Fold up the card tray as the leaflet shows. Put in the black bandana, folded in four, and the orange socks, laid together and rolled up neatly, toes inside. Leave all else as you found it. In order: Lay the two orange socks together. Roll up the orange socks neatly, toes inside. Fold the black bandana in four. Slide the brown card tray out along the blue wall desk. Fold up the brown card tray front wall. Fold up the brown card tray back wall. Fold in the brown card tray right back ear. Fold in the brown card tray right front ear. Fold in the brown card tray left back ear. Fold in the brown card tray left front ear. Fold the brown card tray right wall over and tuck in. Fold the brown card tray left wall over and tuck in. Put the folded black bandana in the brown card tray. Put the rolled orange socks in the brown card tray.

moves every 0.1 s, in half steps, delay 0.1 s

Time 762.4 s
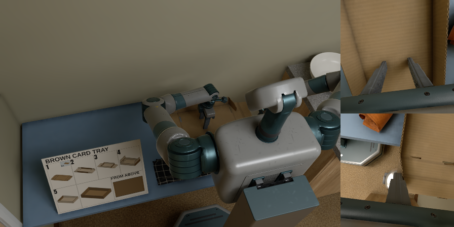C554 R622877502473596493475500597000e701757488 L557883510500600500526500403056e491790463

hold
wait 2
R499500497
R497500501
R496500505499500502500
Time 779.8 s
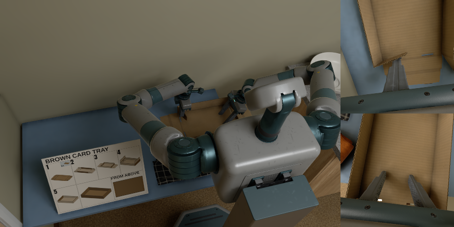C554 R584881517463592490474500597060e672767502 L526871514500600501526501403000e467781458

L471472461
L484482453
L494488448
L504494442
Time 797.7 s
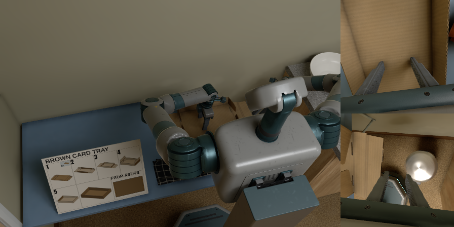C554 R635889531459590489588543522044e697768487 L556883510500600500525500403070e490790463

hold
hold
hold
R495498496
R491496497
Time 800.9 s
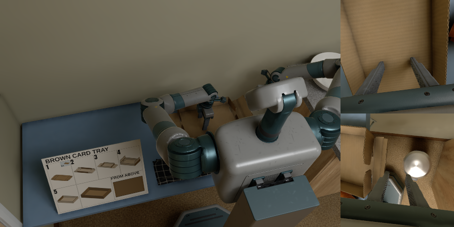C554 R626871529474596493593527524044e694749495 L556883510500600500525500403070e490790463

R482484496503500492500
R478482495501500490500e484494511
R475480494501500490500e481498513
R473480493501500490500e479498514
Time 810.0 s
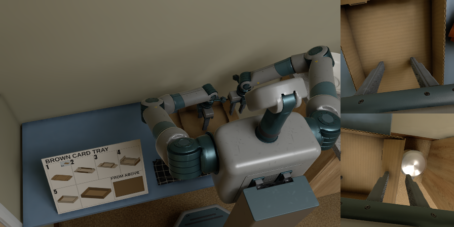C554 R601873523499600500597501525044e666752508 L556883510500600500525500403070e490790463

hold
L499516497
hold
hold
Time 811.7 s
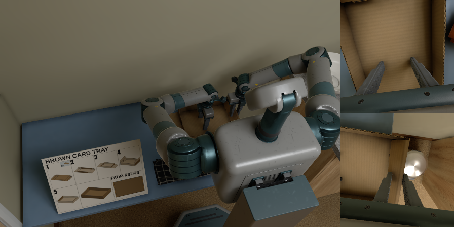C554 R600876522499600500597501525028e664753508 L557883511500600500525500403070e491790463

hold
hold
R503506499
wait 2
R504506499499500497492
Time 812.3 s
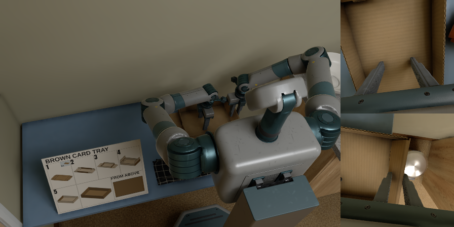C554 R600876522499600500597501525028e663754508 L557883511500600500525500403070e491790463

R504508499
R506510500501500498492
R504512499
hold
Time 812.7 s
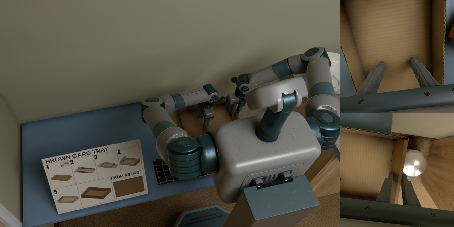C554 R600876522499600500597501525021e663754508 L557883511500600500525500403070e490790463

hold
hold
hold
hold
R504506499499500497493
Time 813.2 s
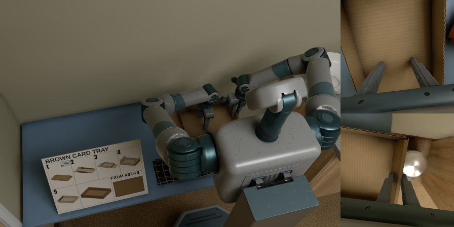C554 R600877522499600500597501525021e663754508 L557883511500600500525500403070e491790463

hold
hold
R504504499
R506504500
hold
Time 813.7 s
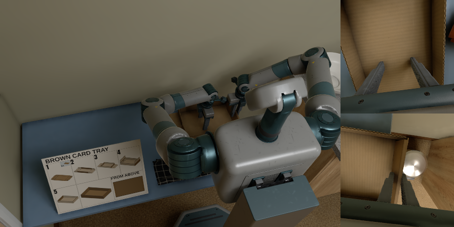C554 R600877522500600500597500524019e663754508 L557883511500600500525500403070e491790463

hold
R506504500501500498500
R506504500501500498490
hold
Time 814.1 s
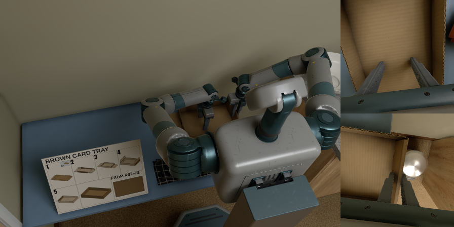C554 R600877523499600500597501525018e664754508 L557883511500600500525500403070e490790463

R506506500
R506506500
hold
R508506501
hold
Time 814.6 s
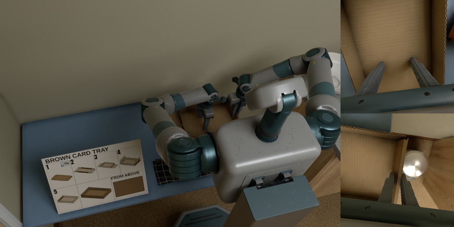C554 R601877523498600499597502525017e665754508 L557883511500600500525500403070e491790463

hold
R510506501
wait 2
R510506501501500496500
R508506501501500498500
R508504501499500502500
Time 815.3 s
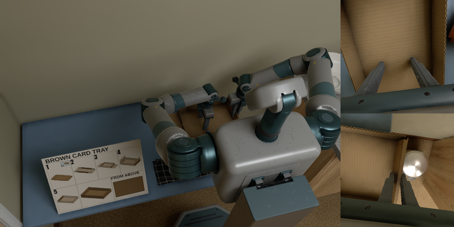C554 R601877523497600499597503525017e665754508 L557883511501600500525500403070e491790463

R508502501498500506500
R508502501497500509500
R506502500497500509500
R506500500497500509504
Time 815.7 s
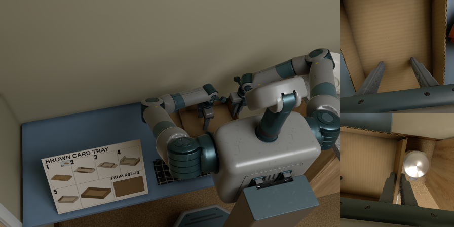C554 R601877523493600498597507525015e668754507 L557883511500600500525500403070e490790463

R504500499497500509504
R504500499497500509500
hold
R503500499499500504500
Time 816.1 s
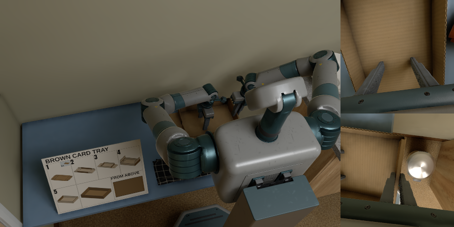C554 R601877523486599496596514525013e672755505 L557883511500600500525500403070e490790463

hold
hold
hold
R503500499501500498490
hold
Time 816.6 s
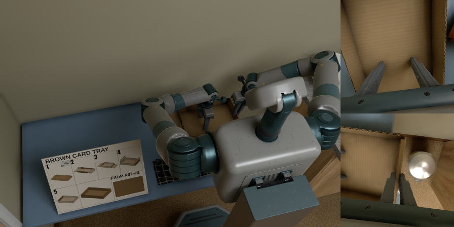C554 R601877523485599496596516524012e673755505 L557883511500600500525500403070e490790463

R503500499502500494500
R504500499503500491500
R504500499504500489500
R504500499504500489500
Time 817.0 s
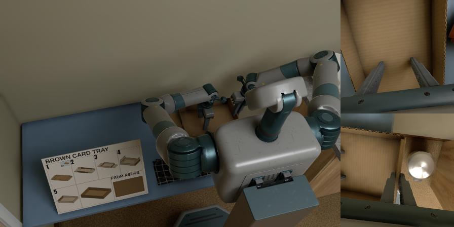C554 R601876523487599497596513524012e671755505 L557883511500600500525500403070e490790463

R504500499502500488500e473490512
R504500499502500488500
R504500499502500488500
R504502499501500490500
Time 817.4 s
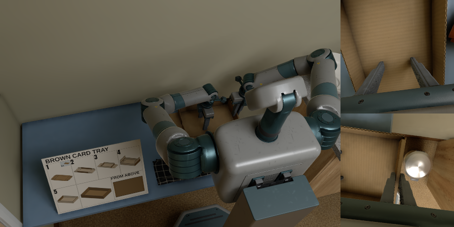C554 R601876523492600498597508524012e669754507 L557883511500600500525500403070e490790463

hold
hold
hold
R504502499502500494500
R504502499501500490500
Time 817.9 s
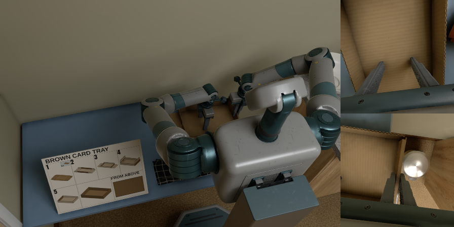C554 R601876523495600499597505524012e667753507 L557883511500600500525500403070e490790463

R504502499502500486500e477508505
R504502499503500484500
R504500499504500482500e473518504
R504500499504500480500
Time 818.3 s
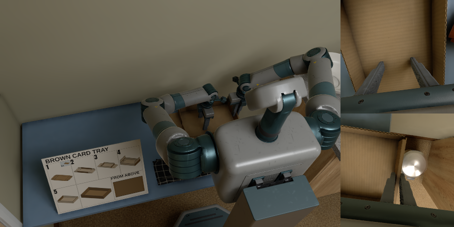C554 R601876523500600500597500524012e664754508 L557883511500600500525500403070e490790463

R504500499504500482500
R504500499503500484500
hold
hold
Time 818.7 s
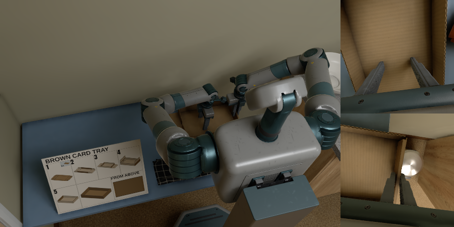C554 R601876523505600502597494524012e662755508 L557883511500600500525500403070e490790463

hold
hold
R504502499502500494500
R504500499501500498500
R504500499500500500500
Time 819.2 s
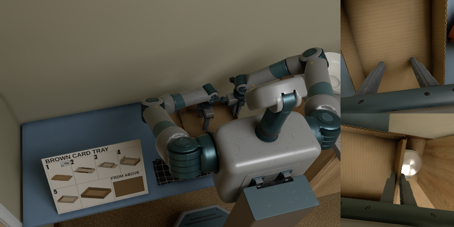C554 R601876523506600502597494524012e662755508 L557883511500600500525500403070e490790463

R504500499500500500494
R503500499500500500500
R503500499499500502500
R503500499499500504500
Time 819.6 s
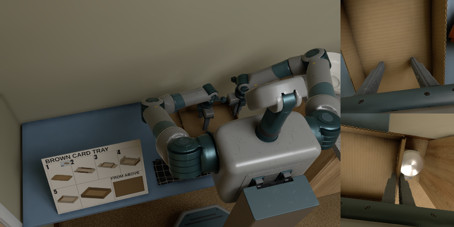C554 R602876523503600501597497525008e664755508 L557883511500600500525500403070e490790463

R504500499499500504500
hold
R503500499499500502500
hold
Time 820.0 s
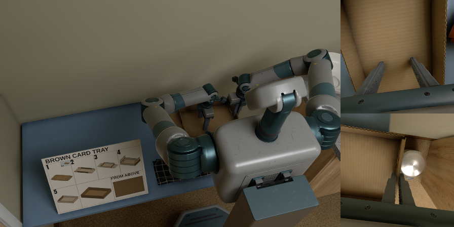C554 R602876523500600500597500525008e666756507 L557883511501600500525500403070e490790463

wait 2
R503502499
R503504499
R503508499
R503510499
R503514499
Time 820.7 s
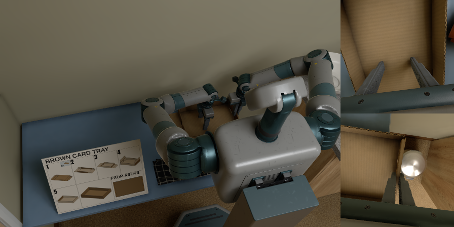C554 R602876523500600500597500525008e666756507 L557883511501600500525500403070e491790463

R503516499
R503518499
R503522499
R503524499
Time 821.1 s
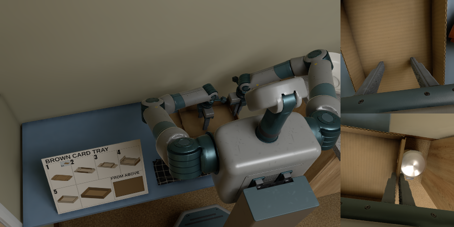C554 R602876523500600500597500525008e666756507 L557883511501600500525500403070e491790463

R501528498
R501528498500500500505
hold
hold
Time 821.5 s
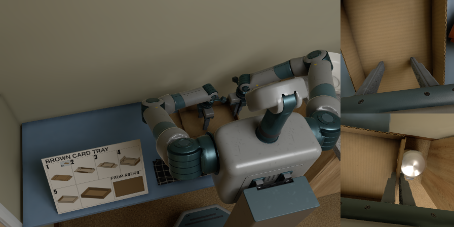C554 R602877523500600500597500524009e666756507 L557883511501600500525500403070e491790463

R501522498498500499505
hold
hold
hold
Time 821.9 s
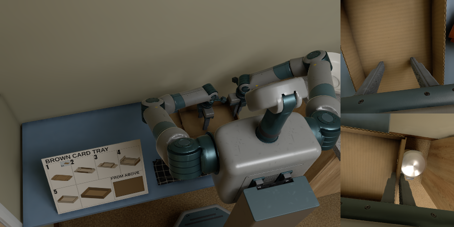C554 R602878523500600500597500524009e666757507 L557883511500600500525500403071e491790463

hold
R501512498
R501508498
R501504498
R501500498
hold
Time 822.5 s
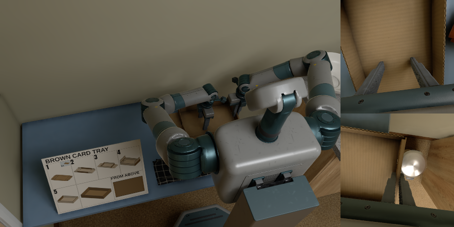C554 R602878523500600500597500524009e666757507 L557883511500600500525500403071e491790463

hold
hold
L495488496
L489476494
L487460494
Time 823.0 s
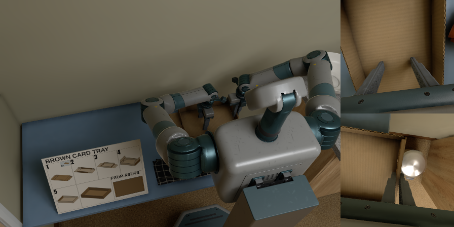C554 R602878523500600500597501525009e666757507 L556882511500600500525500403071e489790463

L488448492
L490442492
L491444495
R499498497 L493462496499498502500
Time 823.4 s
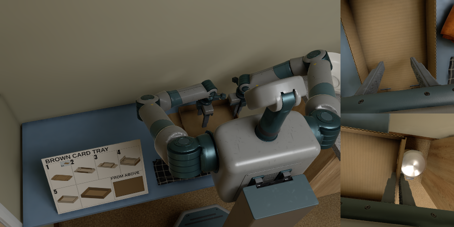C554 R602878523500600500597500524009e666757507 L554874510500600500525500403071e486787464

L497480497
hold
L501498498
hold
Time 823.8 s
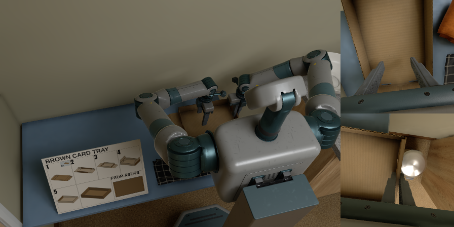C554 R602878523500600500597500524009e666757507 L554870510499600499526500403071e484785464

hold
hold
hold
L499498496
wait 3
